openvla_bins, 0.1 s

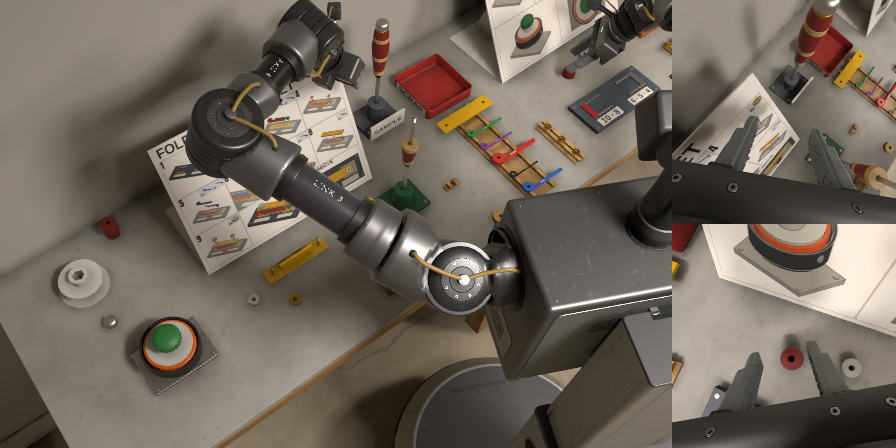R 569 -394 1753, -48 31 82, 32 -81 50, 49. L 11 -284 1418, 21 7 97, 90 38 -22, 55. Camera 1359, 0 -51 -86

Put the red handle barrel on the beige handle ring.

128 128 128 128 128 128 114 112 130 121 128 124 120 128
